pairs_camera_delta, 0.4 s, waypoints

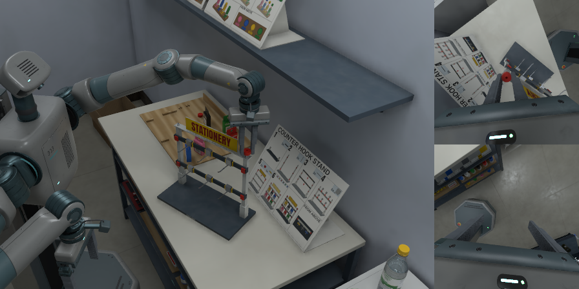R -359 358 1169, 0 80 60, -12 59 -79, 128. L 103 20 1480, 0 80 60, -99 7 -9, 26. Base. Camera 1999, 0 -80 -60

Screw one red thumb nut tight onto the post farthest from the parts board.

R: position x=+0 y=+0 z=+0 rotation rx=-0.1 ry=+0.0 rz=+0.0 | L: position x=+0 y=+9 z=+6 rotation rx=-0.4 ry=+0.3 rz=-0.3 grip=-25 | base forward=+0 left=+0 turn_left=+0.0
